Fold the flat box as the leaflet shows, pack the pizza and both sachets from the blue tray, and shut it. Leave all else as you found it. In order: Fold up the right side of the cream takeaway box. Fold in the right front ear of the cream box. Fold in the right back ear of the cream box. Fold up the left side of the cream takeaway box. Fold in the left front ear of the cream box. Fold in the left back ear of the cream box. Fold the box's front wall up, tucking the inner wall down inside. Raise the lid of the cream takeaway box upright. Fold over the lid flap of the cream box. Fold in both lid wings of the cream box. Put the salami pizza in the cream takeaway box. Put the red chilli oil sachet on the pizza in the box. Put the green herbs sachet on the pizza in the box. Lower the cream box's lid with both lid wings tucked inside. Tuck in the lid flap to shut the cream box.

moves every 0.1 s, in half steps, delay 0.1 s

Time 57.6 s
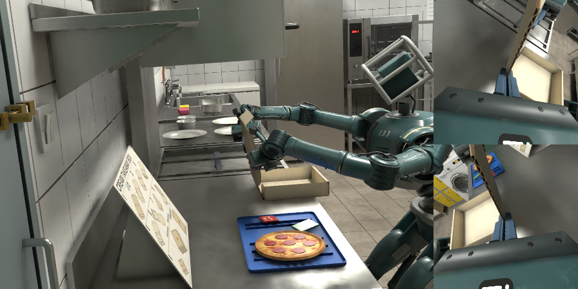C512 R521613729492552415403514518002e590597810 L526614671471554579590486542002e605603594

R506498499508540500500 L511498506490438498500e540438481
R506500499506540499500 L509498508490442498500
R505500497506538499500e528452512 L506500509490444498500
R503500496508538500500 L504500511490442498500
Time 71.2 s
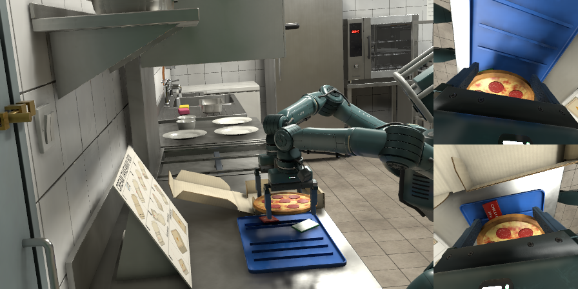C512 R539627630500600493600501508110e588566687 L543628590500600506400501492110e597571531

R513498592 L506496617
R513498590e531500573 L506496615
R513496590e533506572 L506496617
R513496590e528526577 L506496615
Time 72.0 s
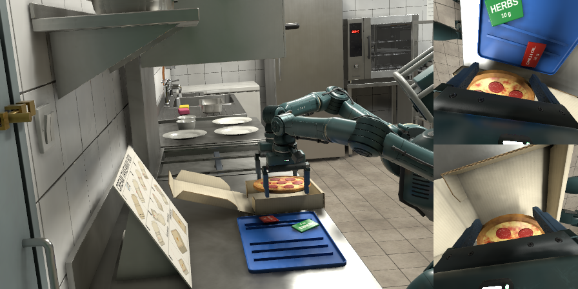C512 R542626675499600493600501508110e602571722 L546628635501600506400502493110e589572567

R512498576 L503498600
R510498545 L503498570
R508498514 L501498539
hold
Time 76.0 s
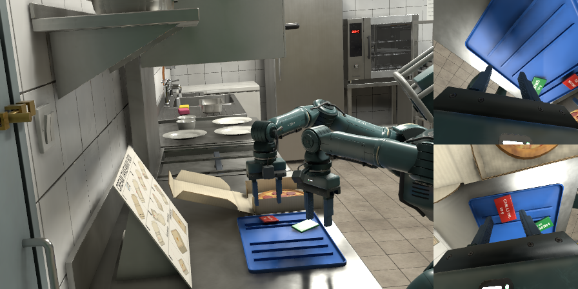C512 R530630623500600500599500511057e581576677 L558627570500600500447500585056e607577512

hold
hold
R500532500500494500500
R500564498500488500500
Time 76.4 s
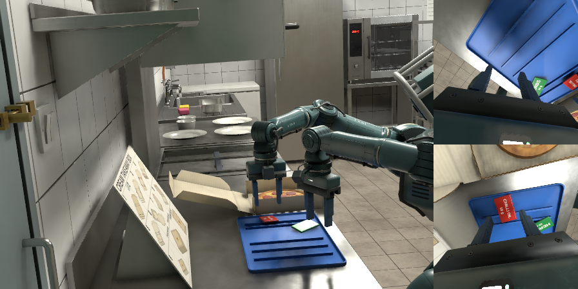C512 R530630623500600500599500511057e581576677 L558627570500600500447500585056e607577512

R500564500
R500546500
R502524500
hold
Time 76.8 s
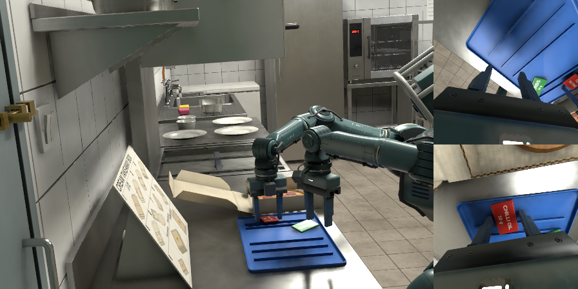C512 R530643622500600500599500516057e579581679 L558627570500600500447500584056e607577512

hold
R500498500500498500497
R500498500500498500496
hold
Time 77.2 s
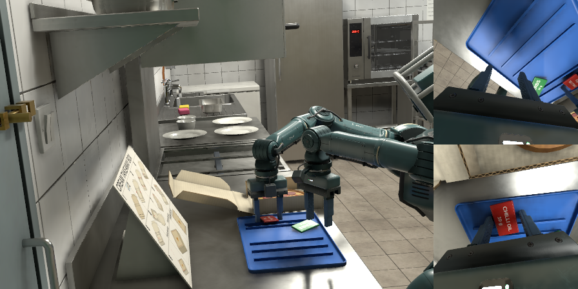C512 R530643623500600500599500517057e579581679 L558627570500600500447500584056e607577512

hold
hold
hold
R500500498500500500497
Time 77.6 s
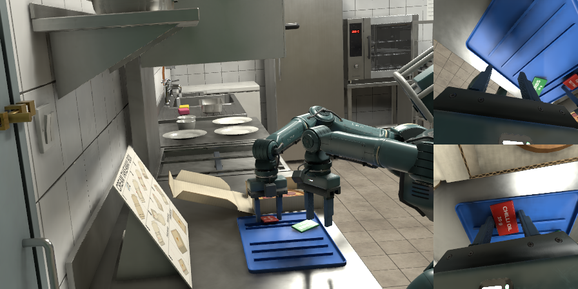C512 R530643623500600500599500517053e579581679 L558627570500600500447500584056e607577512

hold
R500500500500500500497
hold
R500500500500500500497
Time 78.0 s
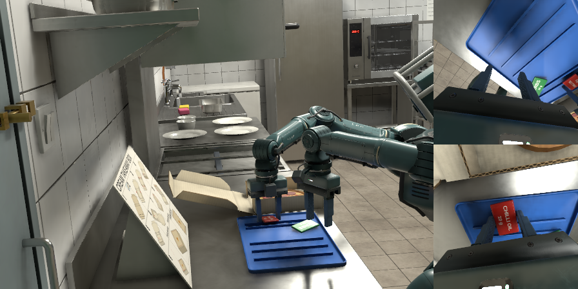C512 R530643623500600500599500517047e579581679 L558627570500600500447500584056e607577512

hold
R500500500500500500497
hold
hold
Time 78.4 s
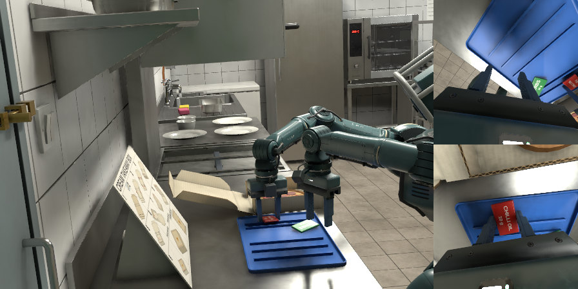C512 R530643623500600500599500517043e579581679 L558627570500600500447500584056e607577512

hold
hold
hold
hold
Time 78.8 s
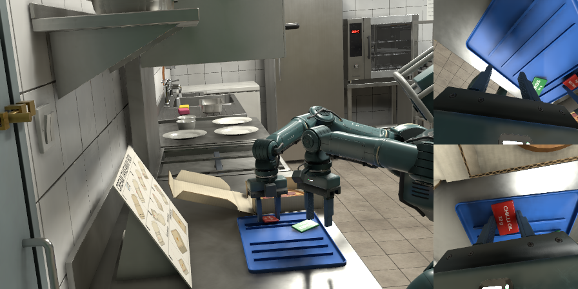C512 R530643623500600500599500517043e579581679 L558627570500600500447500584056e607577512

hold
hold
hold
hold
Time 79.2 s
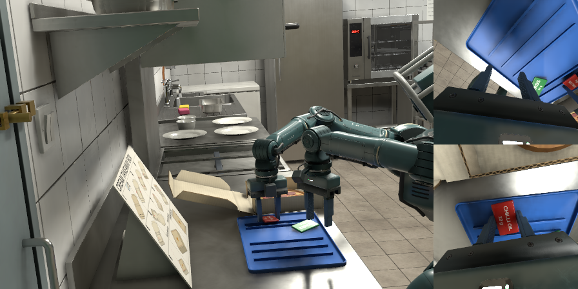C512 R530643623500600500599500517043e579581679 L558627570500600500447500584056e607577512

hold
hold
hold
R500496500
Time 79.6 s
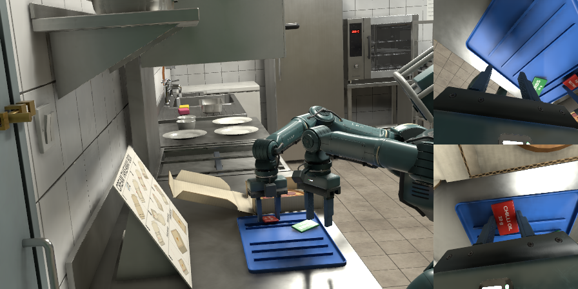C512 R530643623500600500599500517043e579581679 L558627570500600500447500584056e607577512

R498474500
R498448500
R500432500
R500430500
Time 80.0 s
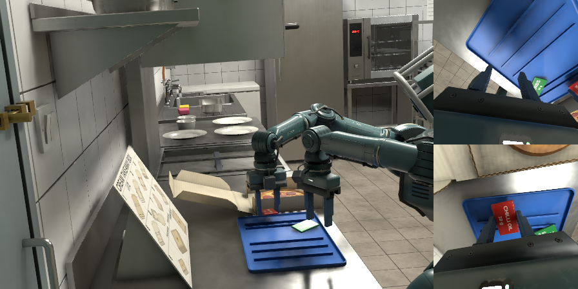C512 R530633623500600500599500517043e580578678 L558627570500600500446500584056e607577512

R500452500
R500480500
R500496500
hold
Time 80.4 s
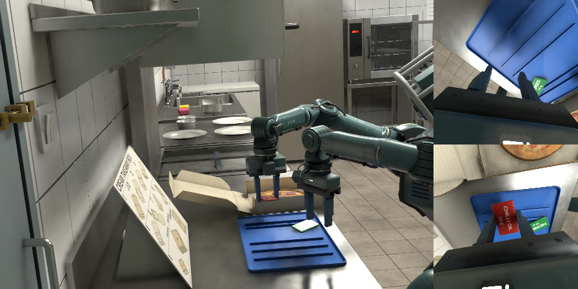C512 R530627623500600500599500517043e581575677 L558627570500600500447500584056e607577512

hold
R500500500
R501500504500496500500 L499500504
R504500529500470500500 L498502520
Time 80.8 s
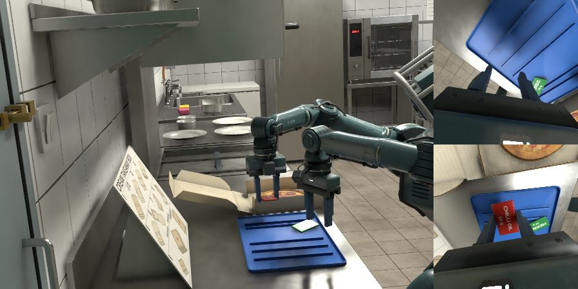C512 R530627623500600500598500517043e581575677 L558627570500600500447500584056e607577512

R506498554500442500500 L497504538
R507498567500430500500 L495506548
R509500567500428500500 L495506548
R509500567500428500500 L495504546e481488533
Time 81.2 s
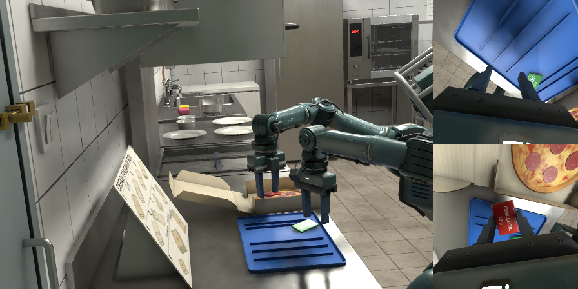C512 R531626636500600500578500563043e583576691 L557628580500600500446500584056e602576519

R510500565500428500500 L495504546
R511498567500428498500 L495504546
R509500567500428498500e520506555 L497506546
R509504567500432500500 L497504546
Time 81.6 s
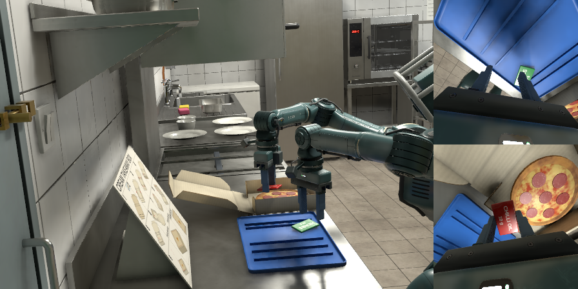C512 R533626649500600500540500592043e585577701 L556629589500600500447500585056e599574525

R511508571500438500500 L495504546
R511518582500454500500 L495504546
R512528586500470498500 L495506546
R511536578500480498500 L495506546
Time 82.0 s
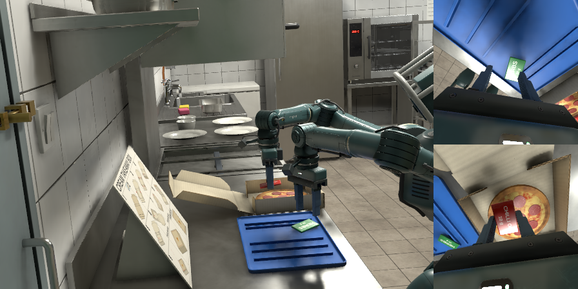C512 R536630669500600500498500600043e592582718 L555630600500600500447500584056e594574535

R509542559500486500500 L496504542
R506542532 L497502526
R502538511
R500526500
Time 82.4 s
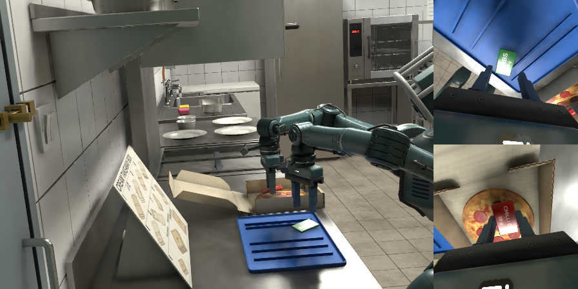C512 R537639677500600500492500600043e595587725 L555631606500600500447500584056e592574540

R500512500
hold
hold
L500530500511500508500
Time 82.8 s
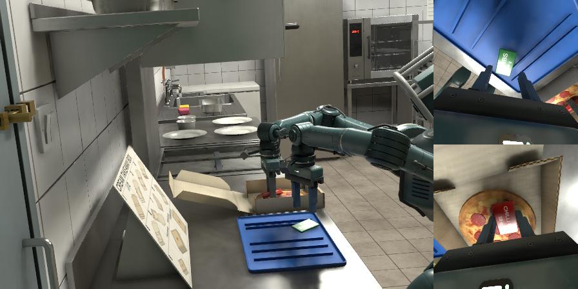C512 R537641677500600500492500600043e595587725 L555631606500600500447500585056e592574540

L500558500520500514500
L500560498517500509500
L500546500
L502528502
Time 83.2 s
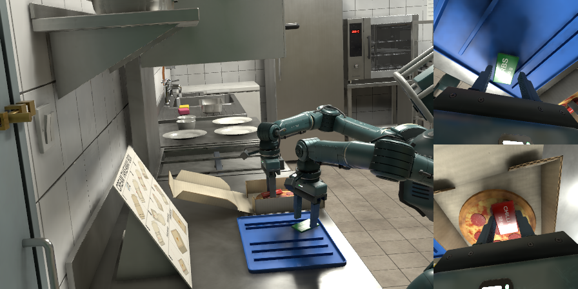C512 R537641677500600500492500600043e595588725 L555641606494599510447488584056e592579533

L500514500
L500506500
hold
hold
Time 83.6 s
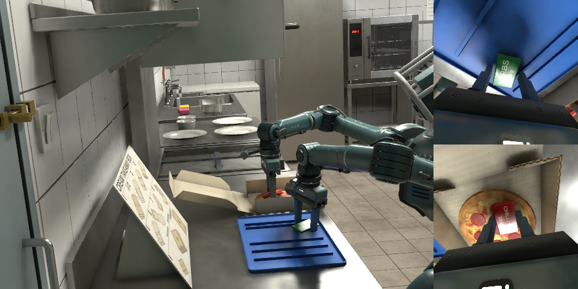C512 R537641677500600500492500600043e595587725 L555644606493599510447488584056e591580533

R498500500500500500515 L500502500
L500498500500500500497
hold
L500498500502500500497
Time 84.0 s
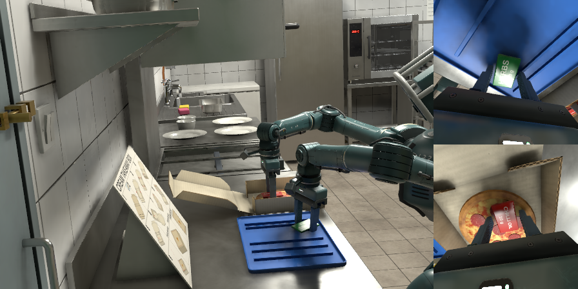C512 R537641677500600500492500600058e595588725 L555644606494599510447488584053e591580533

hold
L500498500500500500497
hold
L500500500500500500497
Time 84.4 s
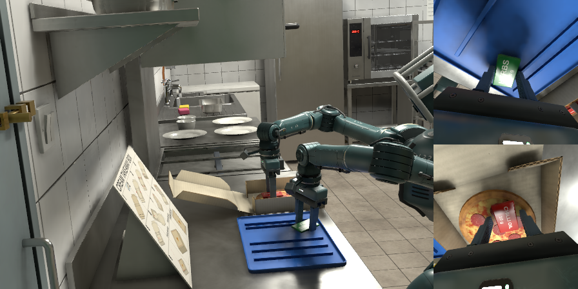C512 R537641677500600500492500600058e595587725 L555643606494599510447488584047e592580533

hold
L498500500500500500497
hold
R500492500
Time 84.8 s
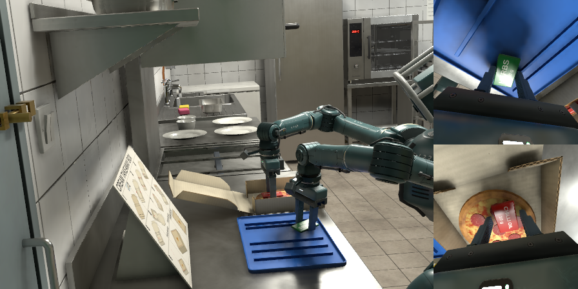C512 R537641677500600500492500600058e595587725 L555643606494599510447488584043e592580533

R500454500
R499414496500500502497
R493408484497498514500e512460492
R487420471496498530497
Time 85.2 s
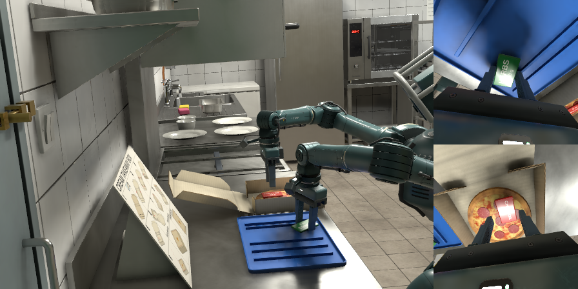C512 R537628676498600499492501600055e596584724 L555643606494599510447488584043e592580533

R481434460494498542500
R479444453491498547497
R477446451490498551500
R477444451490498553497
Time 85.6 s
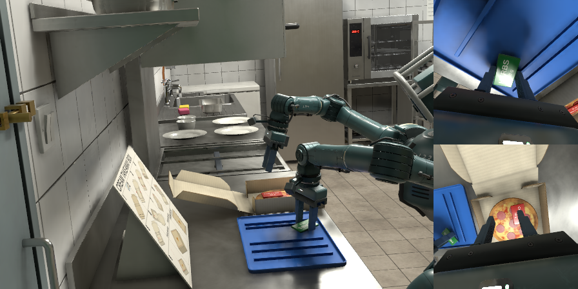C512 R533614667466594494490503599049e600578725 L555643606494599510447488584043e591580533

R477446451490498551500
R481450453491498547497e512486500
R489468471494498529500 Le504492503
R496490491498500508497 L500496500
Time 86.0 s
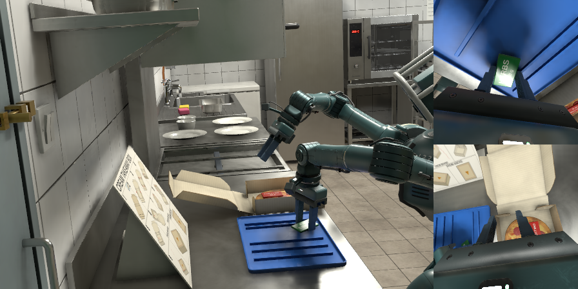C512 R528602657434574488487505599043e603575726 L555643606494599510447488584043e592579533

R498500500 L500476500
R500502500500500500497 L500454500
L500436500
R500500502500500500497 L502434500
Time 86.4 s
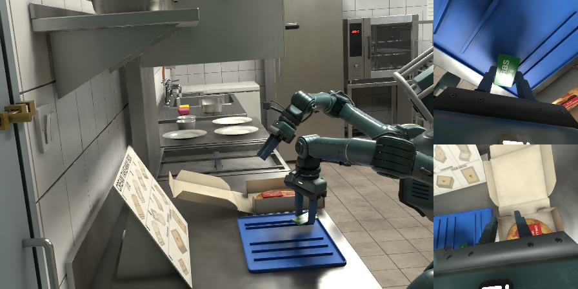C512 R528602656434574488487505599037e603575726 L555636606494599510447488584043e593577533

L502456500
R500500500500500500497 L500478500
hold
R500500500500500500497
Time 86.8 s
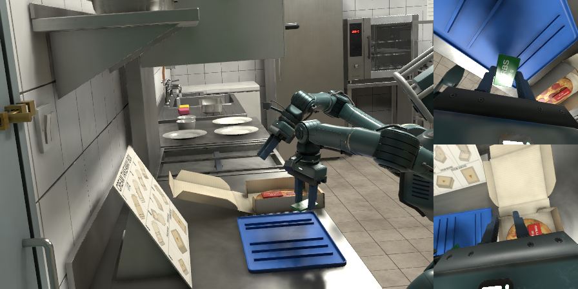C512 R528602657434574488487505599031e603575726 L555628606494599510447488584043e595573534

hold
R500500500500500500497
hold
R500500500500500500497 B500497500
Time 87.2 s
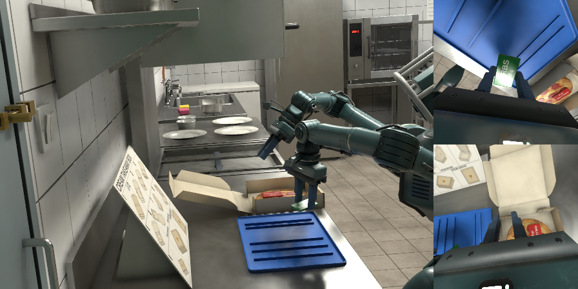C512 R528602657434574488487505599025e603575726 L555628606494599510447488584043e595573534

B499493500
B499489500
B499484500
B499480500
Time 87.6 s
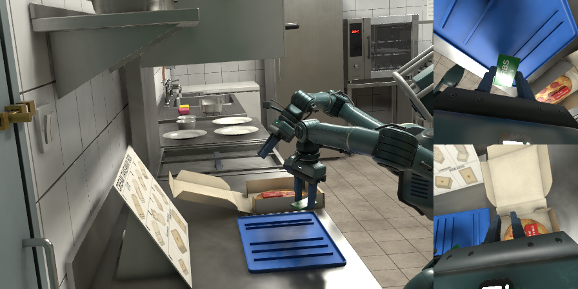C512 R528602660434574488487505599022e603575729 L555628610494599510447488584043e595573536

B498476500
B497473500
B497470500
B497467500
